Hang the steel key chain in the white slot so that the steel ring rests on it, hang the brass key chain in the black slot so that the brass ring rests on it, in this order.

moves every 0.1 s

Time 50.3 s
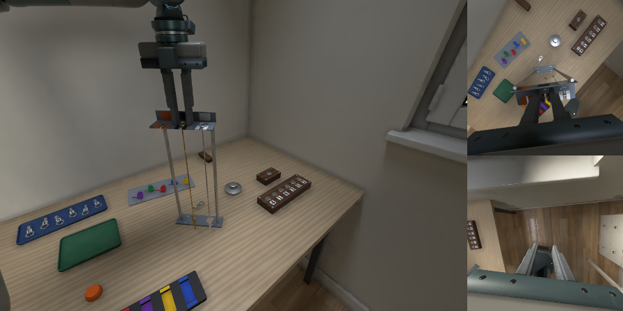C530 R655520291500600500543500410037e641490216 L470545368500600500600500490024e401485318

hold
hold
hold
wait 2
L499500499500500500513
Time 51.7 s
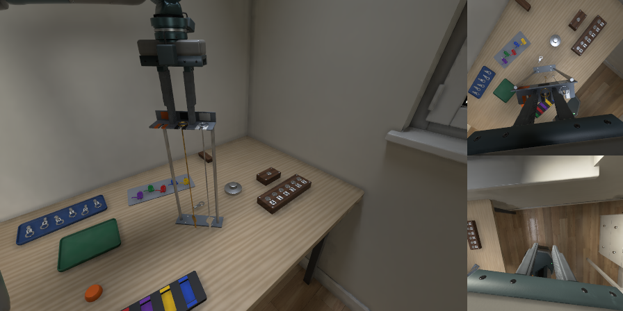C530 R655520291500600500543500410037e641490216 L470543368500600500600500490037e401485318

L498461484
L497453472
L495453458e496485477
L494458447
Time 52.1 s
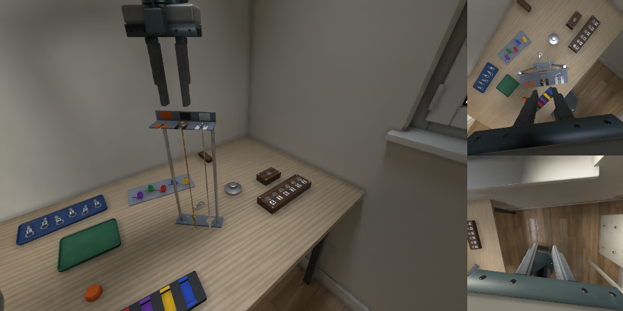C530 R655520291500600500543500410037e641490216 L469529359500600501600500490037e401480312

L493467444
L493474447499500500500
L494482458
L496488472
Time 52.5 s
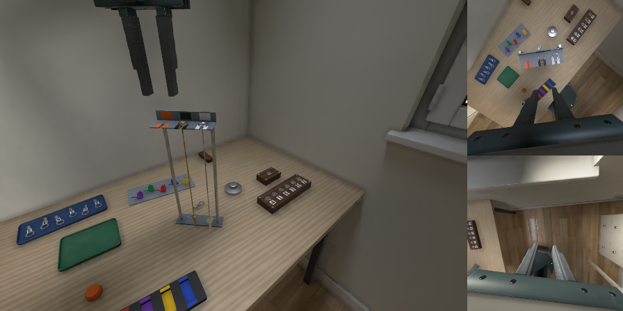C530 R655519291500600500543500410037e641490216 L467521344500600501600500490037e397477303

L498494484
hold
hold
hold
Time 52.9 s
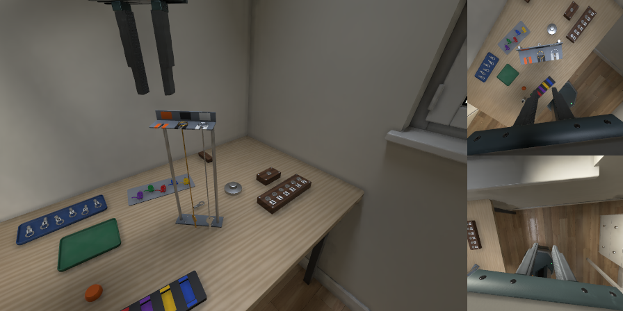C530 R655520291500600500543500410037e641490216 L467520341500600500600500490037e396476301

hold
hold
hold
L499499499
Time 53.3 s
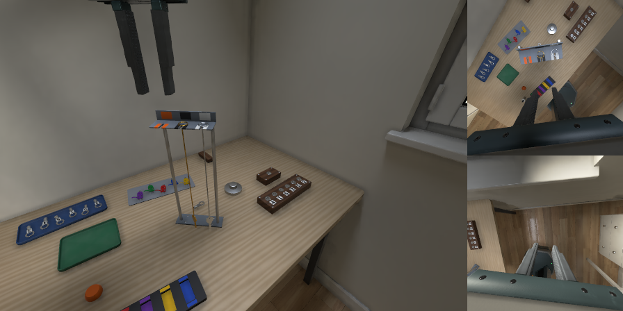C530 R655520291500600500543500410037e641490216 L467520341500600500600500490037e396476301

hold
hold
hold
hold
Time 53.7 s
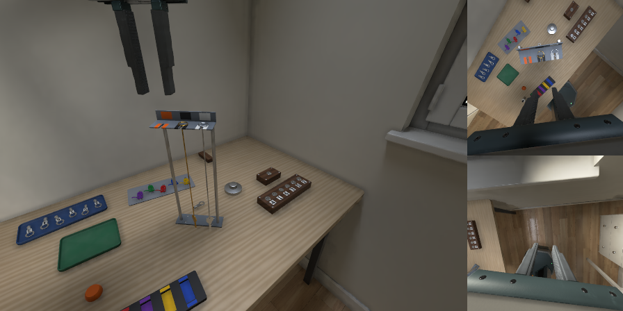C530 R655520291500600500543500410037e641490216 L467520341500600500600500490037e396476301

done
